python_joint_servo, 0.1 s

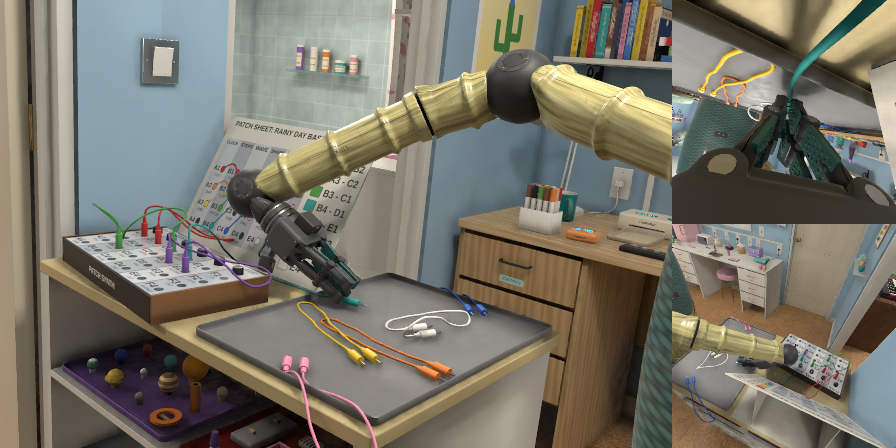R joints 106 11 45 68 148 114 -156, 729 -88 862, -82 -22 -53, 26 -96 0, 5. Torso joints 536. Base. Camera -20 678 1217, 69 -68 -23, -69 -72 8
arm.servo_j([1.859, 0.188, 0.779, 1.182, 2.591, 1.985, -2.720])
arm.gripper.move(0.005)
torso.move(0.536)
base.move(0.000, 0.000, 0.000)

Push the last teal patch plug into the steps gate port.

arm.servo_j([1.945, 0.200, 0.787, 1.224, 2.600, 1.968, -2.717])
arm.gripper.move(0.000)
